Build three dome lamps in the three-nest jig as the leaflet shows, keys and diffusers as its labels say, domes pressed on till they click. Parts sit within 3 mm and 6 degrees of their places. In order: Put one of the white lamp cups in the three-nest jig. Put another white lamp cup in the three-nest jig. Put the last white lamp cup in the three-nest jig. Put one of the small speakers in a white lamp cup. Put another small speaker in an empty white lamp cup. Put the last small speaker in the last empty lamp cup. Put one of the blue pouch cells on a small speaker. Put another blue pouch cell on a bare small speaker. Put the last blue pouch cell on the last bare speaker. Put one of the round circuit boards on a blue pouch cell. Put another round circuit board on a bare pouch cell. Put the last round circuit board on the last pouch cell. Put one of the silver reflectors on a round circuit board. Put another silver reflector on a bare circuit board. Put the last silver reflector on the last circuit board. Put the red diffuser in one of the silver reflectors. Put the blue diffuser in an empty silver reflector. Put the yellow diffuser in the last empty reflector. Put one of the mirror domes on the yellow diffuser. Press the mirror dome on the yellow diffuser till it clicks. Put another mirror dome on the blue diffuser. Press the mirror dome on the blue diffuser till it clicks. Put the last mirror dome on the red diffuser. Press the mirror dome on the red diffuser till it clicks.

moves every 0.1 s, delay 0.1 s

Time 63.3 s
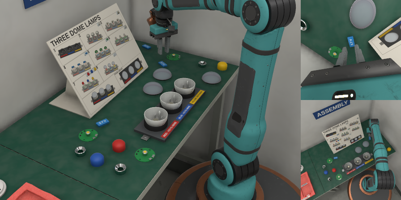C534 R512687612500600500414500448024

hold
R500505499500500500516
R500512499
R499521499
R499526499499500500500
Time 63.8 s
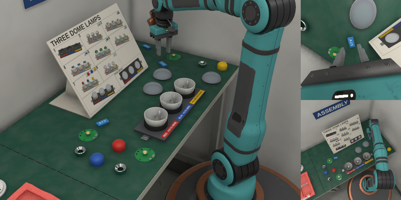C534 R512690612500600500414500448040

R499528499
R500526499
R501519500
R501513499
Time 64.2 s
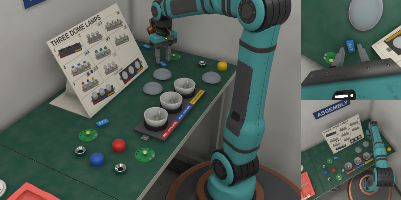C534 R511700612500600499414500448040

hold
hold
hold
R500499499500500500477
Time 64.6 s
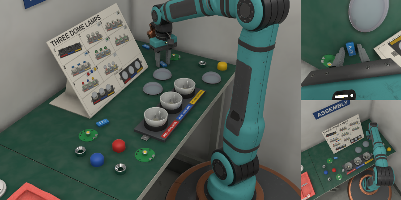C534 R512702612500600499414500448040

hold
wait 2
R501498500
R501490499501500500494
R501481498
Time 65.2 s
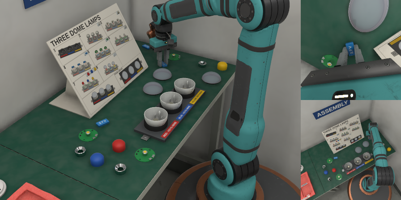C534 R512702612500600499414500448021

R502467492501503500500
R505458485500507500500
R509455473500514500500
R512459463500519500500
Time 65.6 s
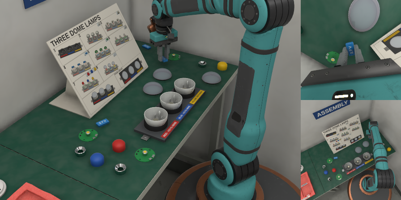C534 R512691609500600500412500453021

R514468457500522500500
R515476455499523500500
R515485455499523500500
R514490454499523500500
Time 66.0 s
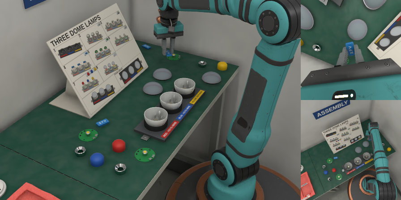C534 R517680594500600500402500478021

R514494454500523500500
R515497453500524500500
R515499454500524500500
R515500454500523500500
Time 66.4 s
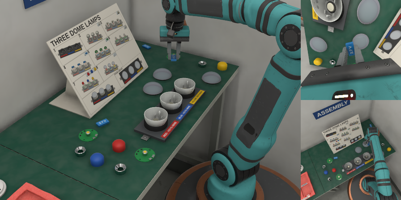C534 R522678578500600500400500507021

R515501454500523500500
R515503455500523500500
R514505458499521500500
R512506464499519500500
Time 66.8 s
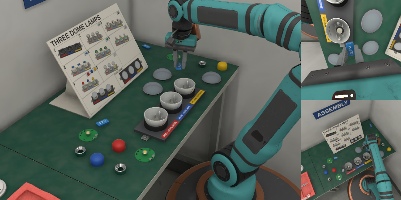C534 R527679562500600501406500535021

R509508472499514500500
R506510481500510500500
R503511490
R501510496
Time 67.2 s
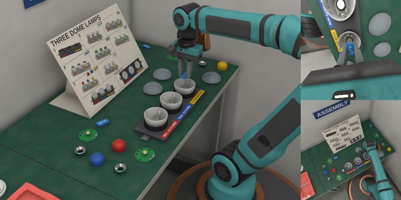C534 R530682552500600500414500551021

hold
R500502500
hold
hold
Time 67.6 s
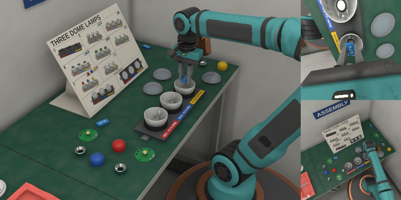C534 R530685552500600500414500551021

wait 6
R500505499
R501511499
R501518499
R500520500
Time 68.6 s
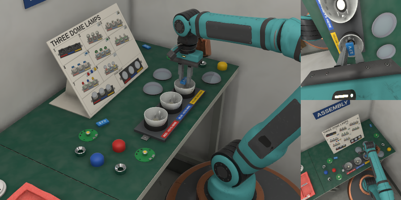C534 R530688551500600500414500551021

R500518500
R500514500
R501510500
R500508500
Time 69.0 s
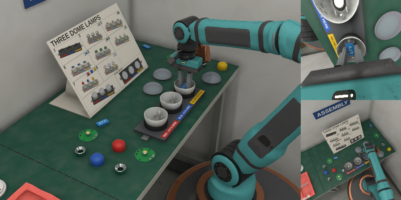C534 R530693552500600500414500551021

R500508500
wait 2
R500502500
R500498500
R500497500
R500496500
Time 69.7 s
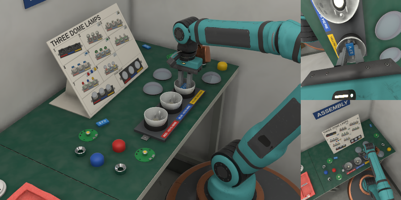C534 R530693552500600500414500551021

hold
R500499500
R500503500
R500506500
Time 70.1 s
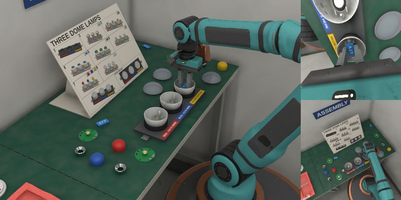C534 R530693552500600500414500551021

R500508500
R500509500
hold
R500506499
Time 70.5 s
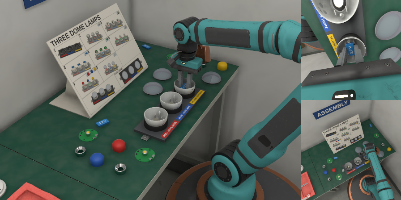C534 R530694552500600500414500551021

hold
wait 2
R500506500
R500508500
R500510500
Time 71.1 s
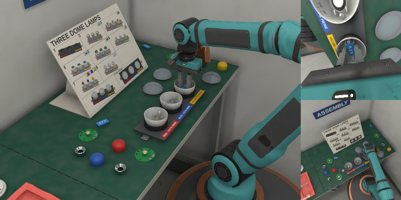C534 R530694552500600501414500551021

R500510499
hold
hold
R501504499
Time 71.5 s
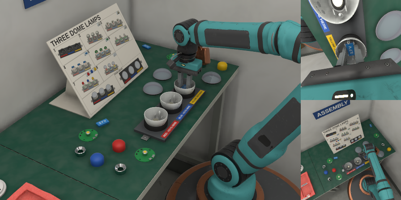C534 R530695552500600501414499551021

R501501499
R501500499
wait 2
R500501500500500500510
R500501500500500500508
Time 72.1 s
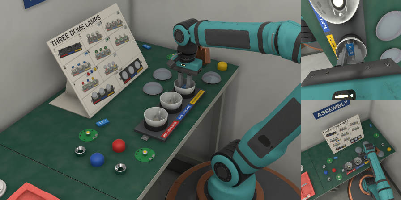C534 R530695552500600500414500551021

hold
hold
R501497499
R501490499
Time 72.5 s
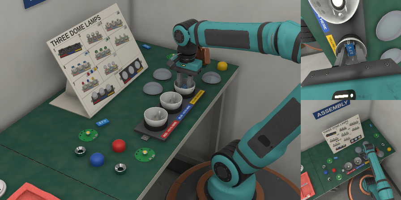C534 R530695552500600500414500551029

R500482500
R499476501
R498474505499502500500
R495477515498508501500
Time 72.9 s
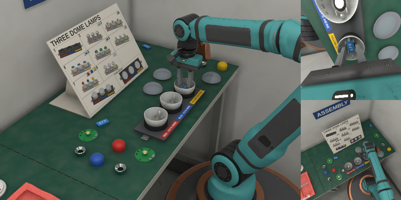C534 R530688552500600500414500551029

R490481528497515502500
R483486543496523503500
R479489554496529503500
R476492561496532504500
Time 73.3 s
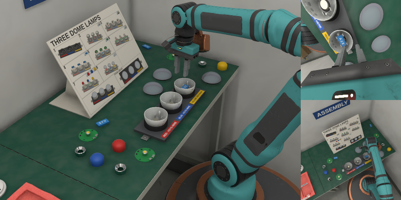C534 R525682565496600496429500571029

R476493564496534504500
R476494565497534505500
R476495565498534506500
R476497565499534506500
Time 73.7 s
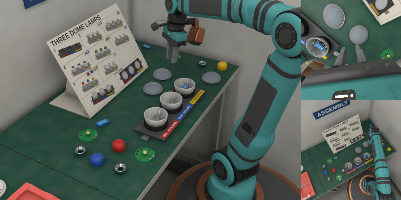C534 R517681585490599495459501591029

R476497565499534507500
R476498565500534507500
R476499565501534507500
R476499565501534506500
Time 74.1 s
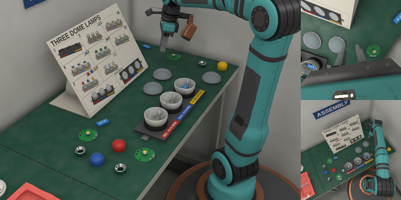C534 R508680612479598501506500600029

R476500566502534506500
R476501567503534506500
R477502566504534506500
R479503562504532506500
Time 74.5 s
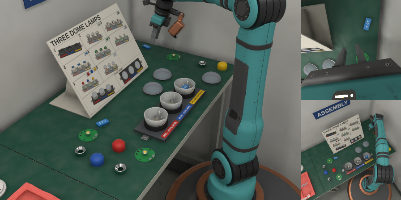C534 R500681636476596513546500589029

R481505555504528505500
R485507542503522504500
R490508529503515502500
R495508515502508502500
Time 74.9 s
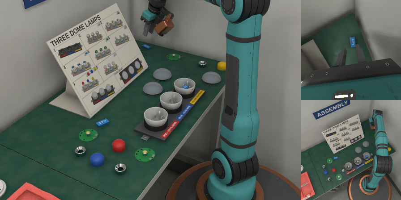C534 R494684654476594523571501571029

R498509505
hold
hold
R500499499
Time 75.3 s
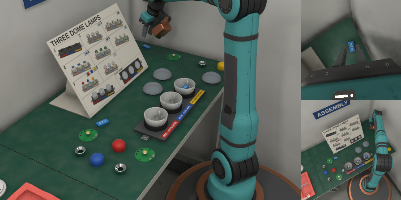C534 R494686655476594525572500569029

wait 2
R500505499500500499511
R499511499
R498521499
R498526499
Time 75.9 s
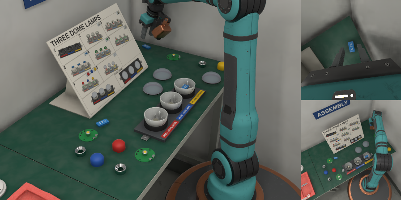C534 R493690655477594525572500569040

R499529498
R500526499
R500519499
R500512499
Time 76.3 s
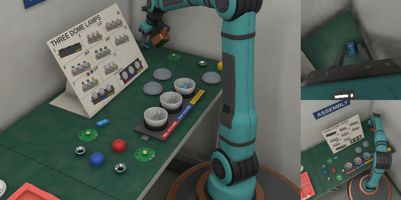C534 R493700655477594525572500569040

R500505499
hold
hold
hold
R500499499500500500477
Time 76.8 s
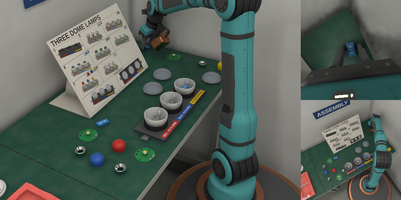C534 R493701655477594525572500569040

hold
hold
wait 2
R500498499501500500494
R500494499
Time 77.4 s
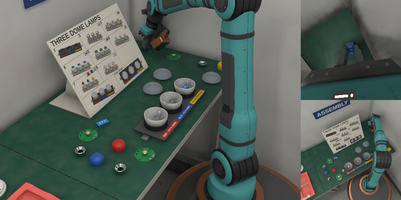C534 R493701655477594524572500569021

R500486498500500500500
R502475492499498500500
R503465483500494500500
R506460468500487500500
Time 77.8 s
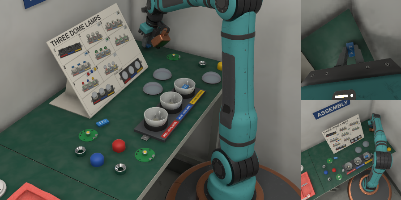C534 R493696654477594524572500570021

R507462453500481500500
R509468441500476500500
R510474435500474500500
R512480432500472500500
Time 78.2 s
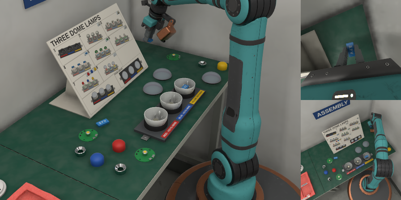C534 R495684637472594519553499585022

R512484432499472500500
R512488431499471500500
R512491430499471500500
R513494429499471500500
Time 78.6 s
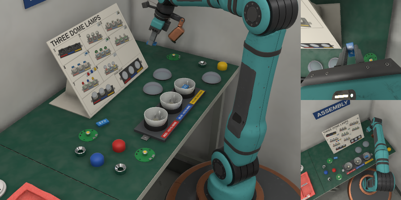C534 R499678613467594508521499598021

R513496429499471500500
R513498429499471500500
R514499429499470500500
R514499429500470500500
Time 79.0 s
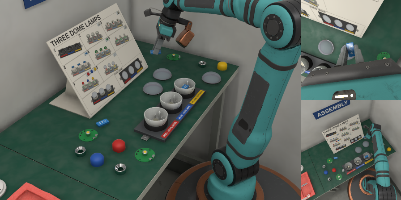C534 R503677588466594496486500599021

R514499429500471500500
R514500429499471500500
R515502429499471500500
R515503430499470500500
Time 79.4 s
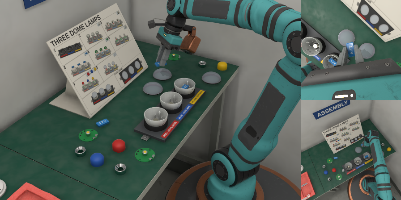C534 R508677563470594484452499588021

R515503430499471500500
R515504433499472500500
R514505439499475500500
R511506451499479500500
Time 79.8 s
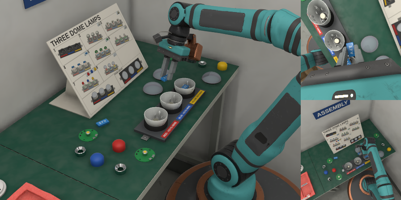C534 R513679539477594475425500566021

R508508465499485500500
R504509479499491500500
R502510490500496500500
R500508497
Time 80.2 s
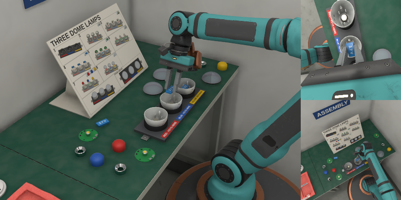C534 R515682527482594470414500551021

R500505500
hold
hold
hold
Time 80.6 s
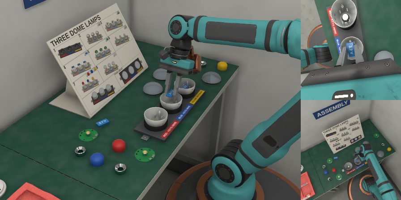C534 R515684527482594471414500551021

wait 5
R500505500
R500512500501500500500
R500519499
R500521499
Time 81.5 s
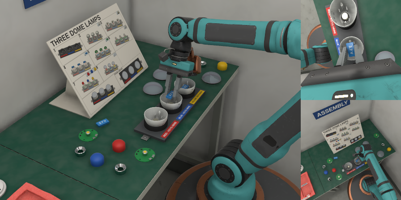C534 R515687527483594471414500551021

R500518500
R500514500
R501511500
R501511500
